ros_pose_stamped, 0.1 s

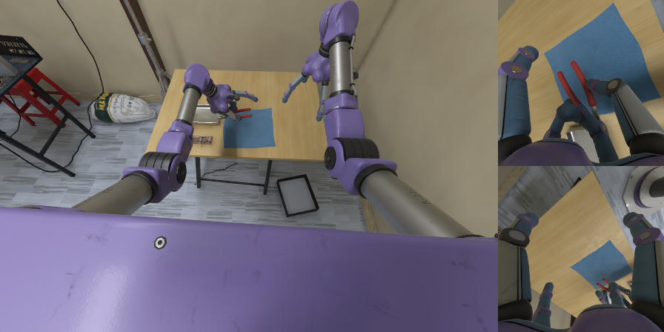R 726 -208 240, 0 0 -100, -18 98 0, 195, tips 0 -110 179, 109 0 179, 0 109 179, -109 0 179. L 760 110 93, 21 -49 -85, -92 -38 0, 46, tips 0 29 183, 110 0 179, 0 -37 182, 26 0 113. Camera 85 5 791, 48 3 -88, 7 -100 0
right_pose: {position: {x: 0.7263, y: -0.2078, z: 0.2402}, orientation: {x: -0.091, y: 0.996, z: 0.001, w: 0.001}}
right_gripper: {position: 0.1954}
right_thumb: {thumb_x: 0.0000, thumb_y: -0.1096, thumb_z: 0.1789}
right_index: {index_x: 0.1094, index_y: 0.0000, index_z: 0.1790}
right_middle: {middle_x: 0.0000, middle_y: 0.1094, middle_z: 0.1790}
right_ring: {ring_x: -0.1094, ring_y: 0.0000, ring_z: 0.1790}
left_pose: {position: {x: 0.7596, y: 0.1096, z: 0.0932}, orientation: {x: 0.799, y: -0.533, z: 0.232, w: 0.154}}
left_gripper: {position: 0.0458}
left_thumb: {thumb_x: 0.0000, thumb_y: 0.0285, thumb_z: 0.1834}
left_index: {index_x: 0.1098, index_y: 0.0000, index_z: 0.1788}
left_middle: {middle_x: -0.0004, middle_y: -0.0369, middle_z: 0.1816}
left_ring: {ring_x: 0.0261, ring_y: 0.0000, ring_z: 0.1134}

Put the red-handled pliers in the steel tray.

right_pose: {position: {x: 0.7262, y: -0.2081, z: 0.2402}, orientation: {x: -0.090, y: 0.996, z: 0.001, w: 0.001}}
left_pose: {position: {x: 0.7715, y: 0.1626, z: 0.0883}, orientation: {x: 0.826, y: -0.490, z: 0.240, w: 0.144}}
left_gripper: {position: 0.0309}
left_thumb: {thumb_x: 0.0000, thumb_y: 0.0198, thumb_z: 0.1794}
left_middle: {middle_x: 0.0006, middle_y: -0.0241, middle_z: 0.1768}
left_ring: {ring_x: 0.0262, ring_y: 0.0000, ring_z: 0.1140}
